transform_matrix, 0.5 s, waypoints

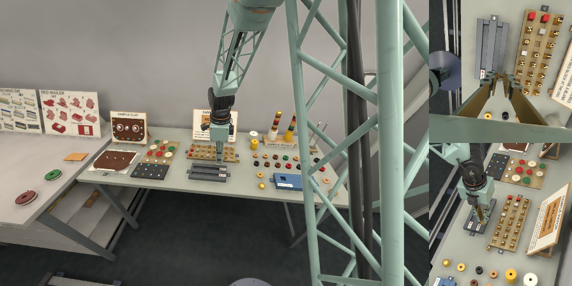R 616 253 85, 1 -1 -100, 100 0 1, 16. Camera 64 219 660, 76 8 -65, 11 -99 0
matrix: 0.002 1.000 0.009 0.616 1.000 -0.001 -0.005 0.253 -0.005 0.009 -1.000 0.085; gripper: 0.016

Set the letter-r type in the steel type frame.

matrix: 0.001 1.000 -0.003 0.595 1.000 -0.001 0.002 0.270 0.002 -0.003 -1.000 0.077; gripper: 0.014
